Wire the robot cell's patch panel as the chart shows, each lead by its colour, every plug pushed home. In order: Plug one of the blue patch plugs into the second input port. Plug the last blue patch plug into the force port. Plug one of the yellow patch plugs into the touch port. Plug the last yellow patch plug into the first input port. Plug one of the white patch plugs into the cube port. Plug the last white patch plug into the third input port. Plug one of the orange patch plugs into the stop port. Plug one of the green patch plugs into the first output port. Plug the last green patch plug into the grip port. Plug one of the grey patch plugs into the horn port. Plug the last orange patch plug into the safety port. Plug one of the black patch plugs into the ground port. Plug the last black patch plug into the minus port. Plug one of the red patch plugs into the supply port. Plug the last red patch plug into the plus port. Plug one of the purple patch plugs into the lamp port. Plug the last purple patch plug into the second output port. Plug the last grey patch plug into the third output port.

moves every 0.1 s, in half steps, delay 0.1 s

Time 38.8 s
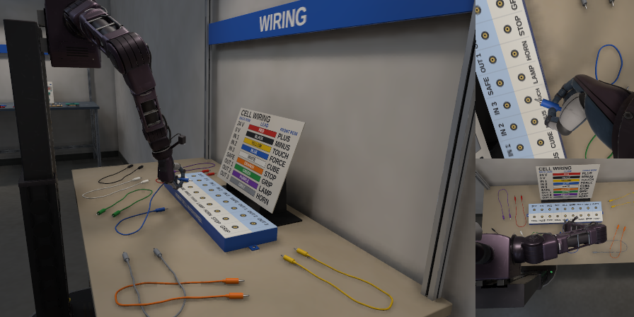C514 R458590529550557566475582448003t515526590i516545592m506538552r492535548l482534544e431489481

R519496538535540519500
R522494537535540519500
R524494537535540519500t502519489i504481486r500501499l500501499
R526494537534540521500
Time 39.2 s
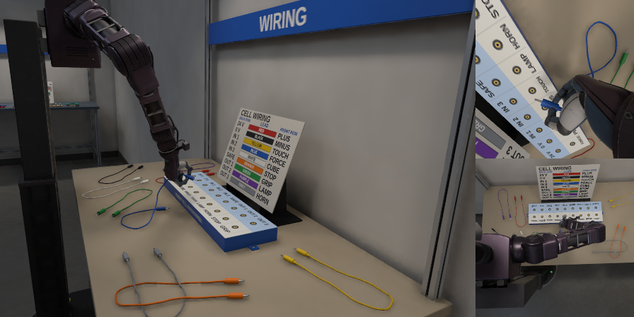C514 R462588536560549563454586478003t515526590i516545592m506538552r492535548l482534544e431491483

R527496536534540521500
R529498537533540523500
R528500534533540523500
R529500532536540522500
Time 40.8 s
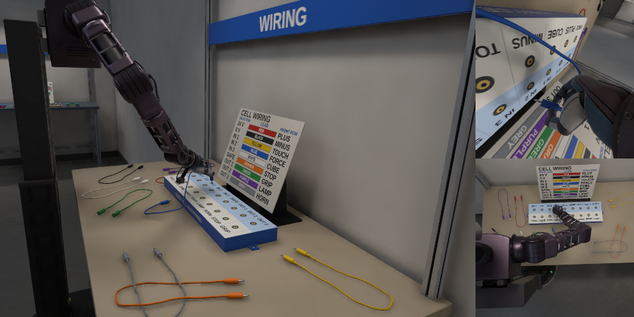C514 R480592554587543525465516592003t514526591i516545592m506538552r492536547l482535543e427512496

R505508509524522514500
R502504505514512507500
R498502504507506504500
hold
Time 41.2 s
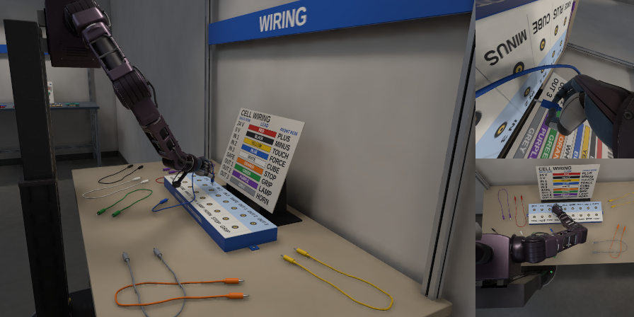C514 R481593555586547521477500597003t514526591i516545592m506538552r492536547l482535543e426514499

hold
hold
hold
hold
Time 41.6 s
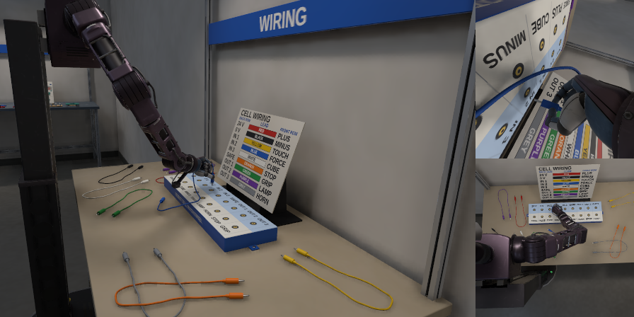C514 R481593555586547521477499597003t514526591i516545592m506538552r492536547l482535543e426514499

hold
hold
hold
hold
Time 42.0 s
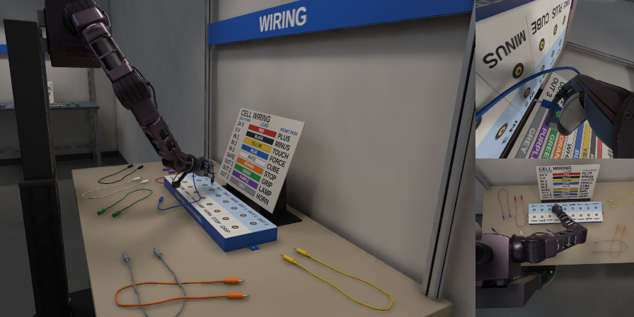C514 R481593555586547521477499597003t514526591i516545592m506538552r492536547l482535543e426514499

hold
R496510509
R493520514
R493518514
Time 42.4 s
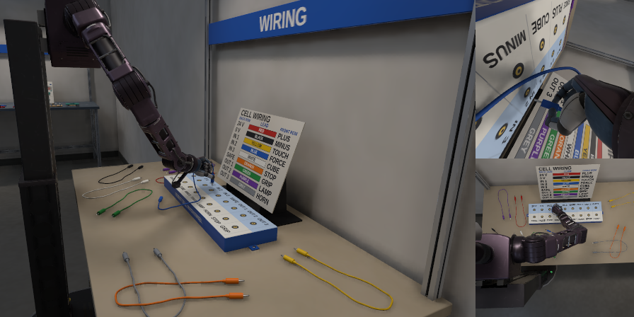C514 R481595556586547521477499597003t514526591i516545592m506538552r492536547l482535543e426516500

hold
hold
hold
hold
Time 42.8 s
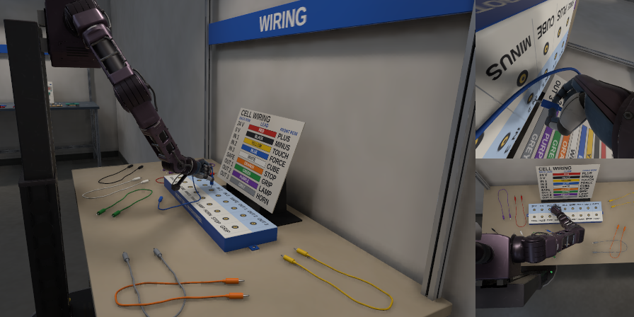C514 R481596557586547521477499597003t514526591i516545592m506538552r492536547l482535543e425517502

hold
R499504502
R497508501
R497510501
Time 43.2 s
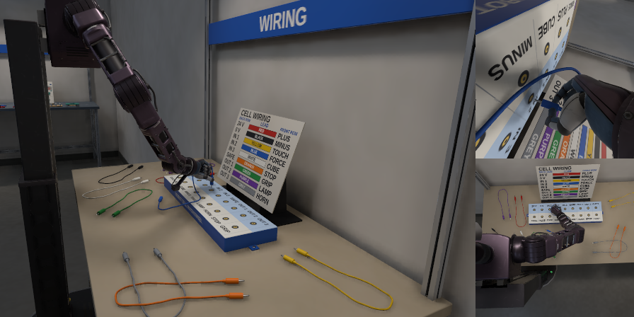C514 R481597557586547521477499597003t514526591i516545592m506538552r492536547l482535543e425517502

R498508499
R500506500
R499506502
R499506502
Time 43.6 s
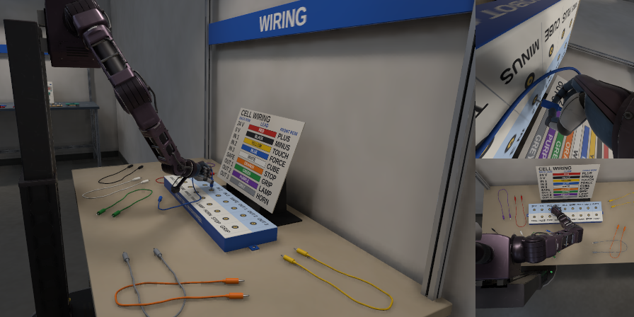C514 R481599557586547521477499597003t514526591i516545592m506538552r492536547l482535543e425518504

hold
hold
R499502502
hold
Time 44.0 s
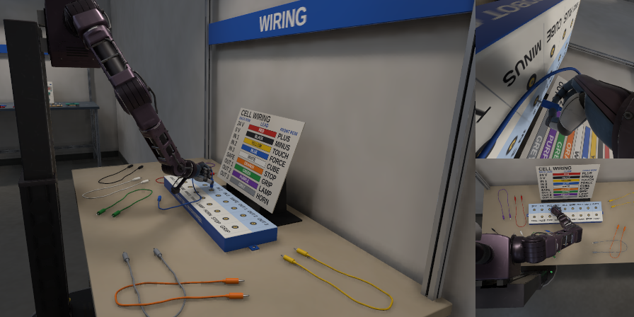C514 R480599557586547521477499597003t514527591i516545592m506538552r492536547l482535543e425518504

hold
hold
R499504497
R499506493
R498510495
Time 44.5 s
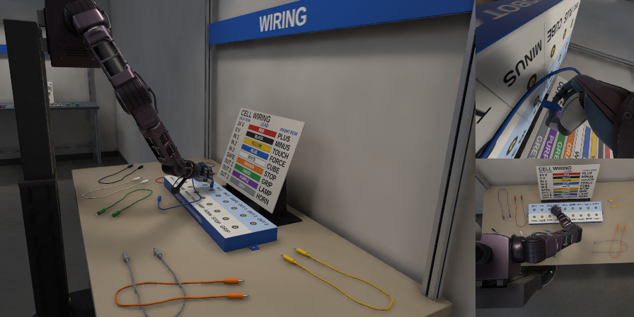C514 R481599557586547521477499597002t513527590i516545592m506538552r492536547l482535543e425519505

R497514496
R499516497
R499520497
R499522497
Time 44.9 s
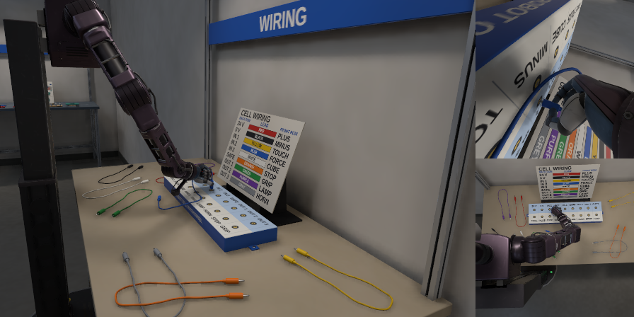C514 R480601556586547521477499597002t513527590i516545592m506538552r492536547l482535543e425520507

R498524499
hold
hold
hold
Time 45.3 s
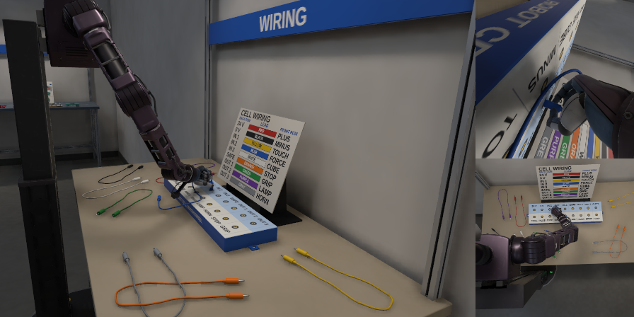C514 R480602556586546521477499597002t512527590i516546592m506538552r492536547l482535543e424521509

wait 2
R498504499
R498496499
R498494499
R498494499
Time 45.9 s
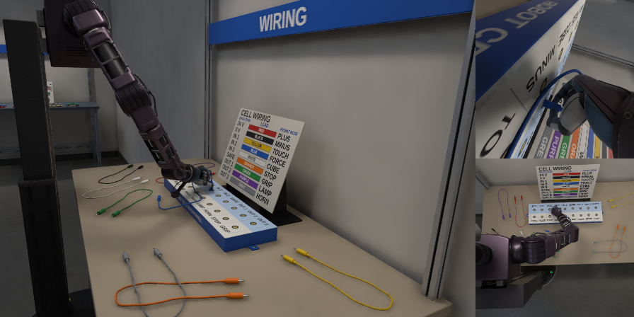C514 R480602556586547521477499597002t513527590i516546592m506538552r492536547l482535543e424520507

R498498499t503514494i503487491m500500502r500500501l500500501
R496498498t501503498i500500497m500500505r500499505l501498504e504496500
R482490496t501496501i499510499m500499509r500497506l500499505e501488480
R470476494t501494501i499512499r500499506l501498506
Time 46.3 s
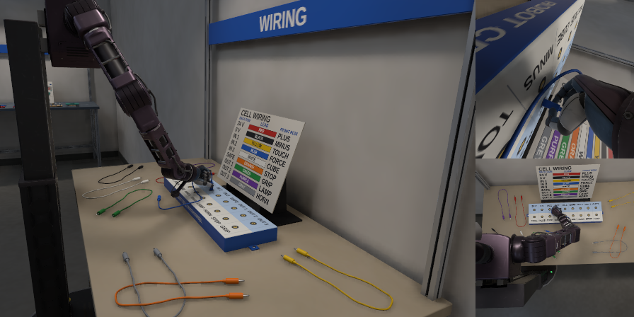C514 R480602556586547520477499597003t514527590i515548592m506537556r492535550l482534545e425519506

R457454492t500493501i499511499l500499505
R456436494t500497500i499505500m500500502r500501503l500499503
R458422495i500501500r500500502l500500501
R462422497i500499501r500500503
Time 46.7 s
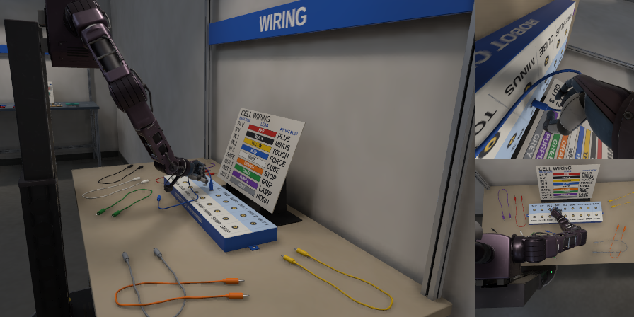C514 R473593554586547520477500597015t514521591i514559591m506537562r492534555l482533550e422512492

R476446499r500500501
Ri500499500
Rt500501500
R499500502
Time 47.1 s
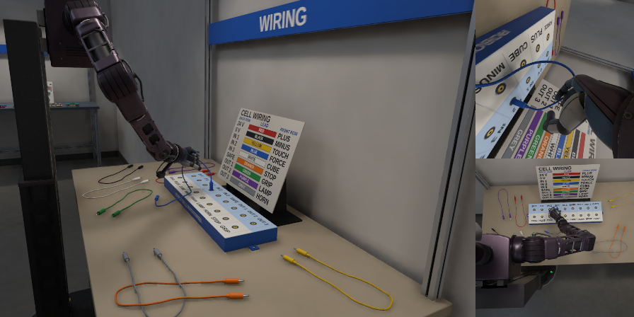C514 R469584553586547520477500597014t514521591i514558592m506537562r492534556l482533550e421508486

hold
R497498501
hold
hold
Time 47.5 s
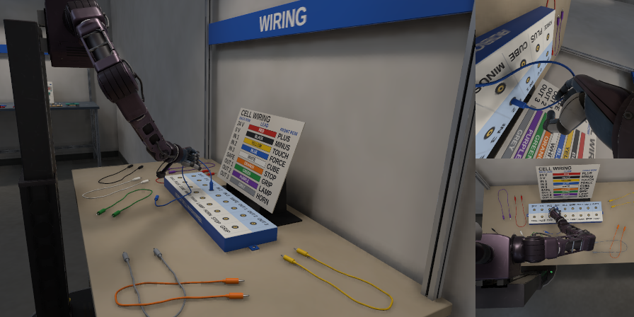C514 R469584553586547521477500597013t514522591i514557591m506537562r492534556l482533550e421508486

hold
R494492499510508512500
R484486497520516523500
R470486492527524536500e496482480
R460492491529528541500e494486481
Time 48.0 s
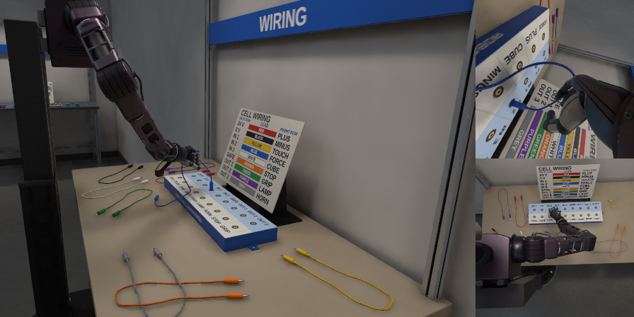C514 R468583553582553519484490598013t514522591i514557591m506537562r492534556l482533550e420507484

R453502488529532545500
R446510487529534545500
R444516486529536545500
R446516487529536545500i500499501
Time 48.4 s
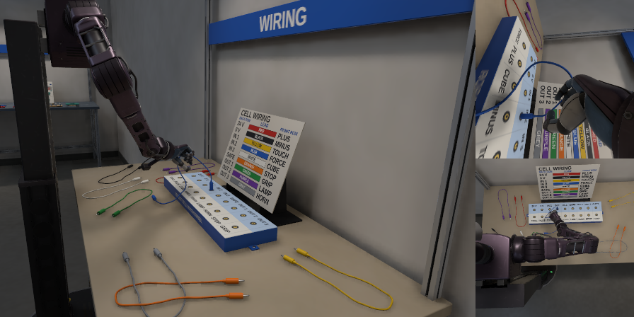C514 R458584550567572515510471595013t514522591i514557591m506537562r492534556l482533550e417506481

R451516487529536545500
R454512489527536545500
R456508490527536545500
R458504490527538545500
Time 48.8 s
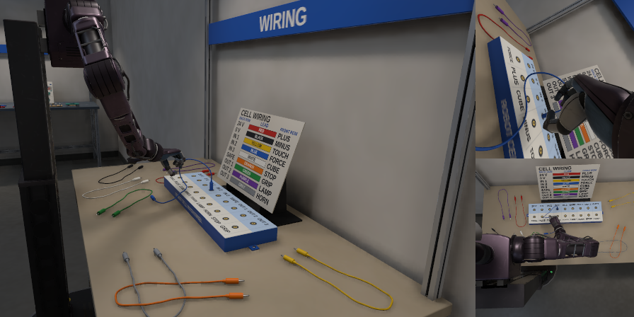C514 R448588547547587516542462582012t514522591i514556592m506537562r492534556l482533550e414506479

R457502492528538543500
R454500493528538543500
R451498496529538541500
R448500497529538541500
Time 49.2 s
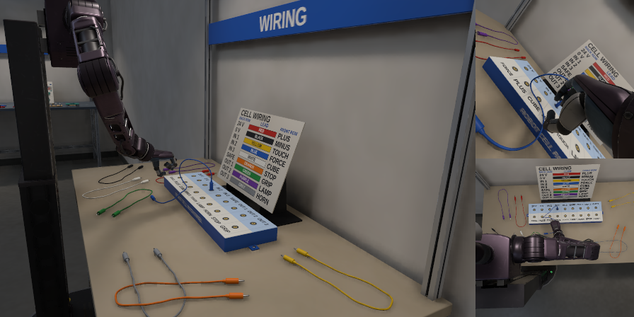C514 R439588545526594524571465561012t514522591i514556592m506537562r492534556l482533550e411505476

R448508497530540539500
R453520497530540539500
R460538496528542538500
R469552496524540537500
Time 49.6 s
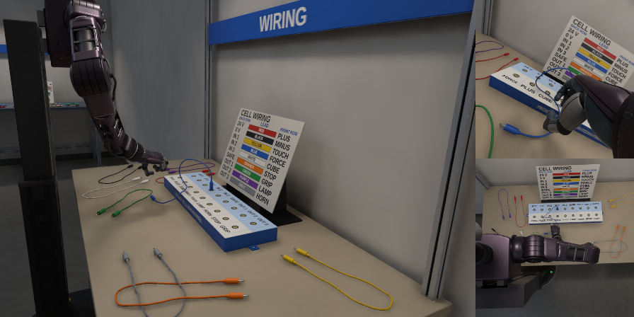C514 R429590545509592538592477533012t514522591i514556592m506537562r492534556l482533550e406507476

R478560496520536532500e479534521
R486560497515530528500
R493556496512522521500
R498548499507518517500
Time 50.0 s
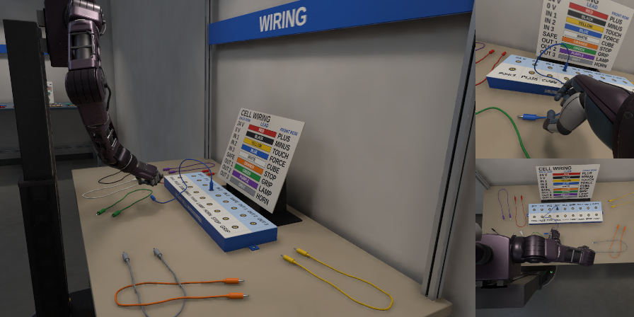C514 R425601544501587549599494509012t514522591i514556592m506537562r492534556l482533550e402514480

R501530498504510511500
hold
hold
hold
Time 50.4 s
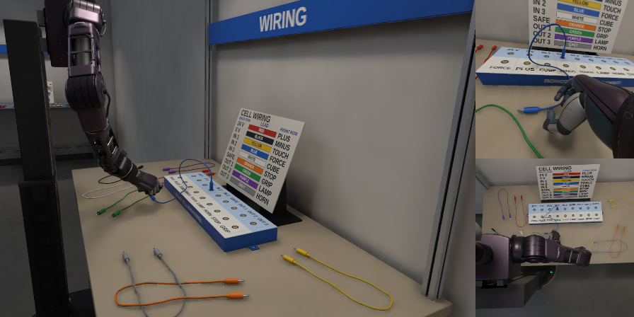C514 R425607543498586552600500503012t514522591i514556592m506537562r492534556l482533550e401516482

hold
R499506511500486500500
R501512521500472500500
R503518526498462499500
R503518526498462499500
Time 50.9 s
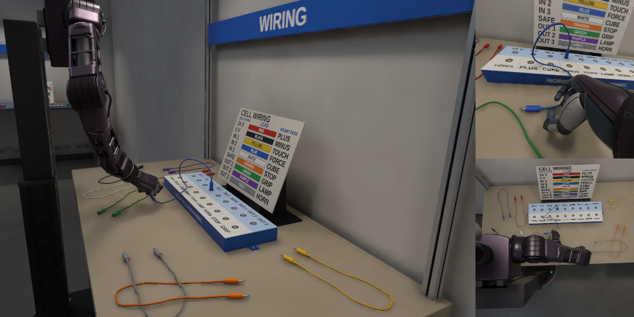C514 R425608546493586551599500514012t514522591i514556592m506537562r492534556l482533550e403516483

R501518525500462500500
R501518525500462500500
R502520523500466500500
R500524522497470501500
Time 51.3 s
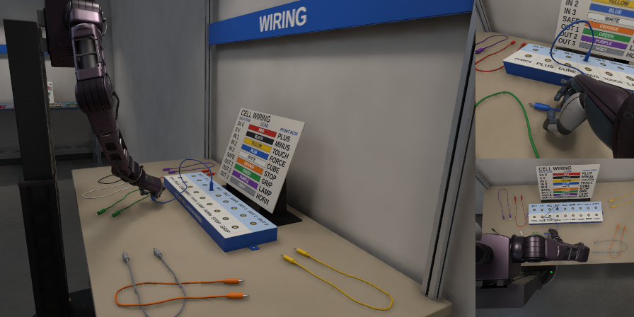C514 R425612550481586547592499538012t514522591i514556592m506537562r492534556l482533550e407518487

R498528521499482502500
R498528517500492500500
R496526513
R496522507
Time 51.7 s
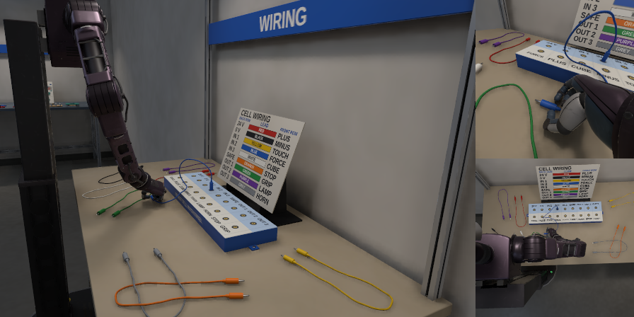C514 R424617553475586545588500548012t514522591i514556592m506537562r492534556l482533550e409522493

R497514505
Ri500501500
hold
hold
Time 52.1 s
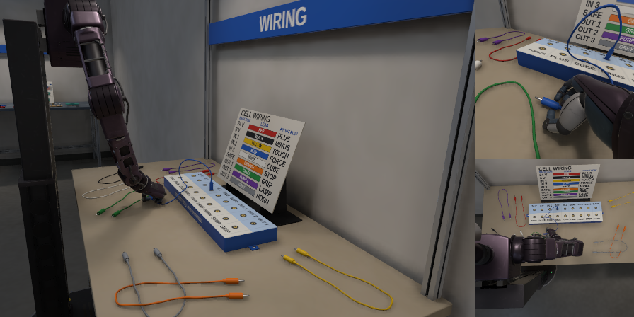C514 R424618554476586545588499548012t515522590i515556591m506537562r492534556l482533550e409522495

Rt499504501i500496501
hold
Rt499505501
Ri500496500
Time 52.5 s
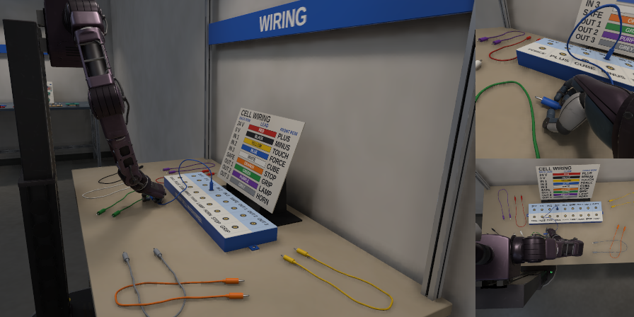C514 R424618554476586545588499548009t516524590i515553591m506537562r492534556l482533550e409522495

Ri500496500
Rt498498500i500496501
Ri500496501
R498504504t498501500i500499500r500500499
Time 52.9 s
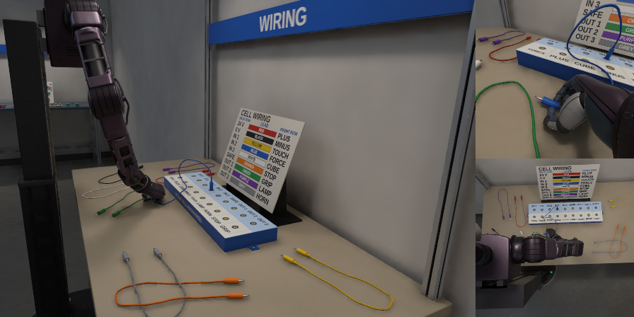C514 R424618554476586545588499548006t516525590i515550591m506537562r492534556l482533550e409522495

R495494502t499509497i501493497m500500498r500500498l500500498
R496482500t500517492i502488492m500500497r500500497
R497462501t501517491i503486491l501500498
R499446502t501511495i502490495m500500497r500500498l501501498
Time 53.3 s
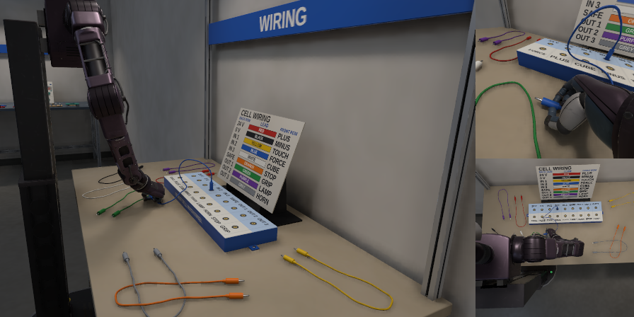C514 R424617554476586545588500548002t515528589i517548590m506537560r492534554l482533549e409521491

R498442504t501507497i500493497m500500497r500500498e499466457
R498448504t501509496i501491496r500500498l500500498e503470466
R500466504t501512495i501488494m500500497r500500498l500500498e505480480
Rt502514493i502487492r500500498e500492491
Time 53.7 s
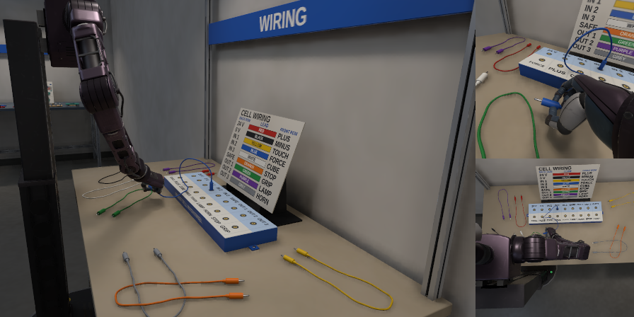C514 R424607554476586545588500548002t514528590i517548591m506537557r492534551l483533546e408515485

Rt501509496i500491495m500500498r500500498l500500498
Rt502508497i501492496m500500498r500500498
Ri502492496r500500498l500500498
R501490503499498497500m500501498r499501498l500501499
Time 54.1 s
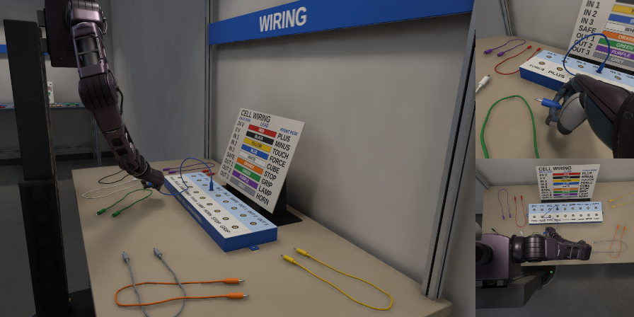C514 R424606554476586545588500548002t514528590i517548592m506537554r492534549l482533544e408515484

R503464504497492487500
R505436507494488477500
R508418511491484469500
R513416515490482466500t501510495i500490494r500501499l500501499
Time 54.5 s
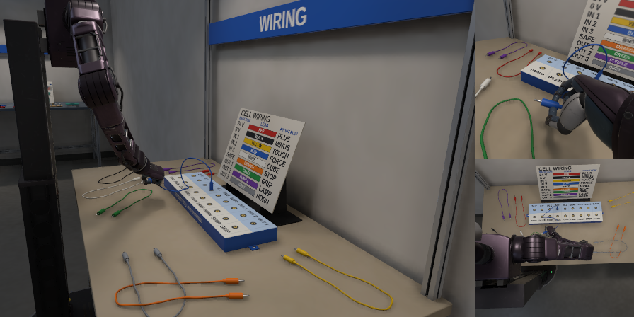C514 R425598554482589542585493553002t514528590i517548592m506538553r491535548l482534543e411509480

R515422519487480463500t502513494i501488493
R518432527485480459500t502514492i502487491
R522446533482482455500t502516491i503486490r500501500
R525458539480482454500t502512494i503488493
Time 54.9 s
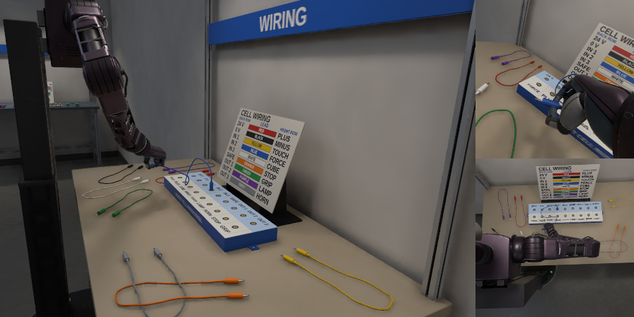C514 R428584557500595532574478564002t514528590i515548591m506538553r491535547l482535543e416503479

R527470545478482454500t501508497i501492496
R525478548477482455500
R524480554475482456500
R523480554475482456500
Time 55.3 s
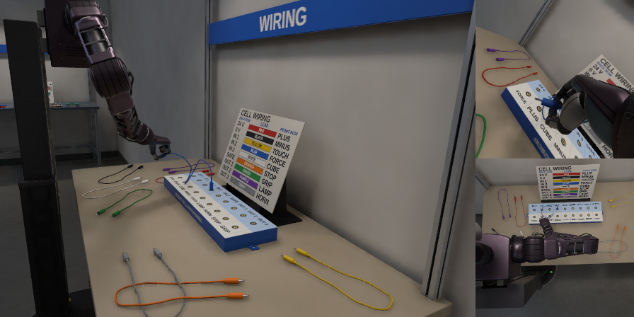C514 R434579565526594520557468575002t514528590i515548592m506538553r492536547l482535543e419508484

R521482553472482457500
R519484552472480457500
R517488551472480457500
R516496548472480457500
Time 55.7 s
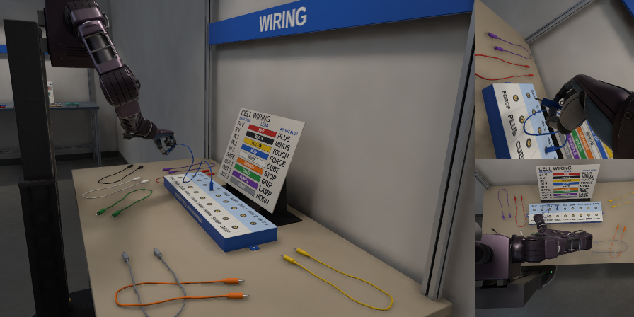C514 R439575574550586509538469587002t514528590i515548592m506538553r492536547l482535543e422513492

R518510545470480456500
R517522542470480456500
R516538539468480455500
R514552536469480458500
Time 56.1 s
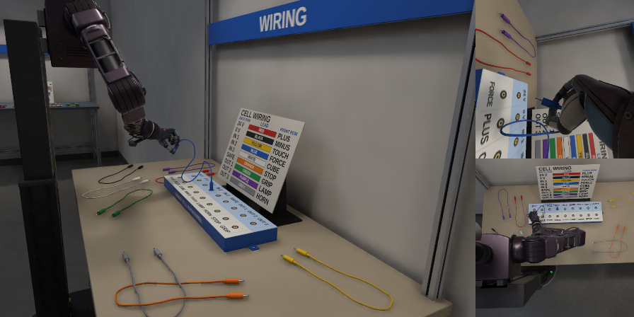C514 R443577582572570502518479596002t514528590i515548592m506538553r492536547l482535543e422520502

R511564532470484465500t501509496i502491495
R507566530474488472500t501511494i502489493
R503560526478492478500t502513493i503488492
R502548519483494485500t502515492i502486491
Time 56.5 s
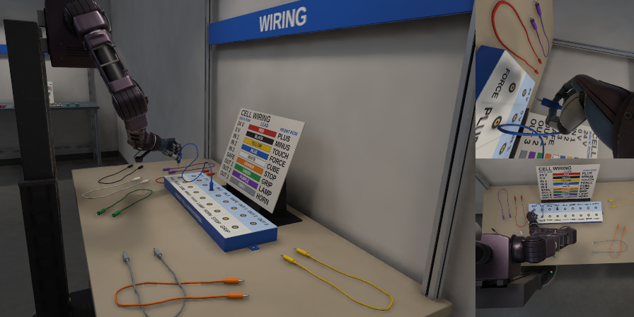C514 R446588588586551498505494600002t514528590i518548592m506538553r492536547l482535543e419526514

R500526509490496493500t503516491i501485490
R498510504
Rt502512495i502489494
Rt502508497i502492496r500501499
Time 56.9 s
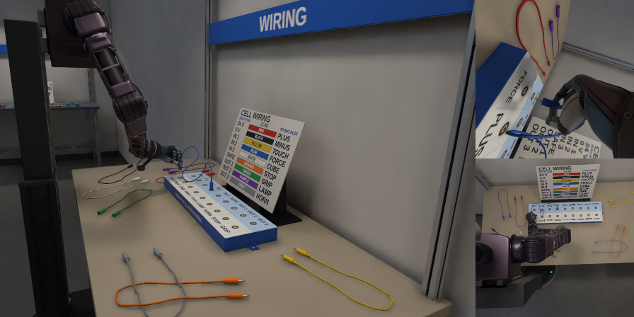C514 R446592590588547497503500600002t514529590i516548591m506538553r492536547l482535543e418528517

Ri501492496
hold
hold
hold
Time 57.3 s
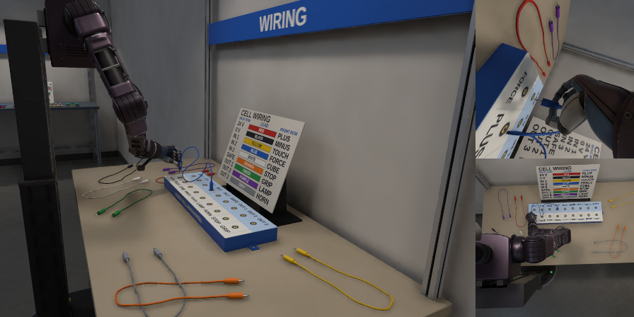C514 R446593590588547497503500600002t514528590i516548592m506538553r492537546l482535542e418528517

hold
hold
R500510504
R498520508
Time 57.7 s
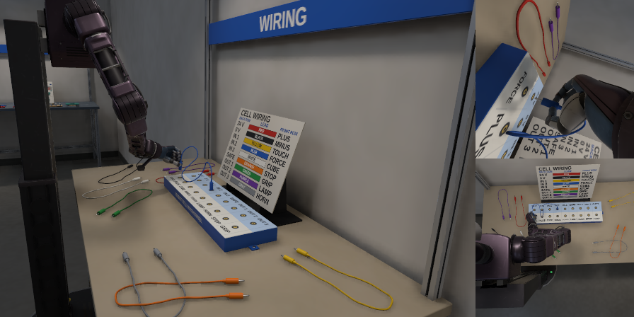C514 R446593590588547497503500600002t514528590i515548592m506538553r492537546l482535542e418528517

R498526508
R498522508
R499516506
R498512504
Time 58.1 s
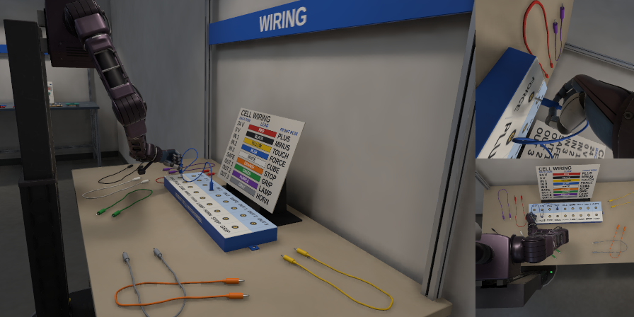C514 R446597591588547498503500600002t514528590i515548592m506538553r492537546l482535542e416530520

R499510502
hold
R499506502
R499504502
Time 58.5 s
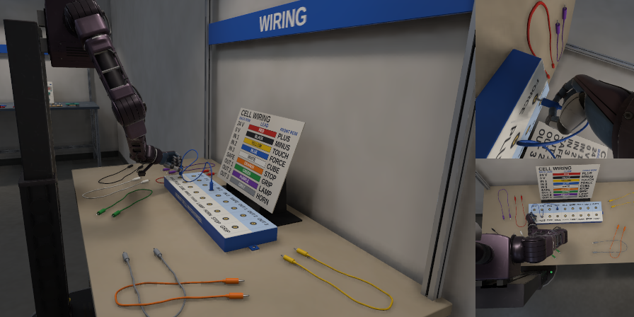C514 R446599591588547497503500600002t514528590i515548592m506538553r492537546l482535542e416530521

hold
Rt502510496i502491495
R500502500t502512494i502489493r500499500
Rt503513493i503488492
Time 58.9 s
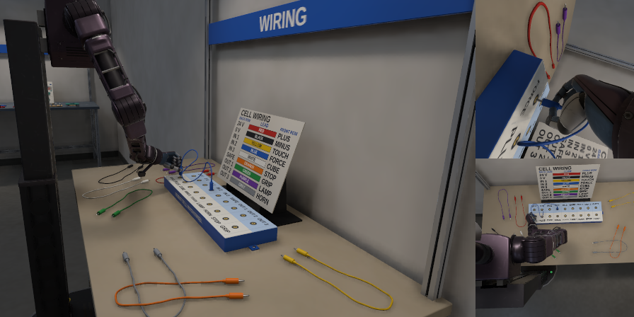C514 R446599591588547498503500600002t514528590i517548592m506538553r492537546l482535542e416530521

Rt503515492i502486491
Rt503516491i501484490
Rt504518490i504483489
hold
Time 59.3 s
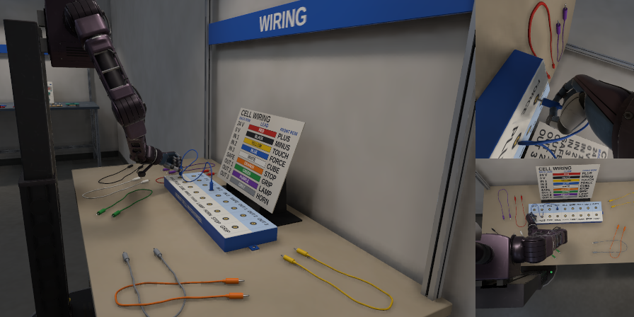C514 R446599591588547498503500600002t514529590i516548591m506538553r492536547l482535542e416530521

hold
R496504496
R494506490
R494512490
R496514494e500500509
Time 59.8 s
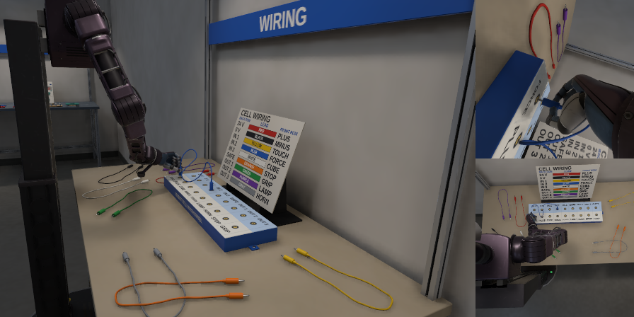C514 R446599590588547498503499600001t514529590i515548591m506538553r492536547l482535542e415530521

R498516499e500502513
R500518500
R498522499
R498520499
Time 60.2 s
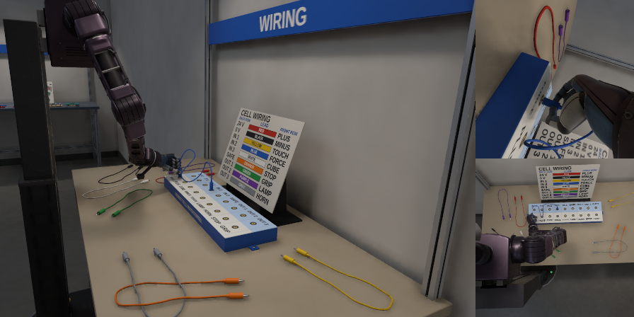C514 R445602590588547498503499600001t514529590i515548591m506538553r492536547l482535542e415531523

R498516499
hold
hold
hold
hold
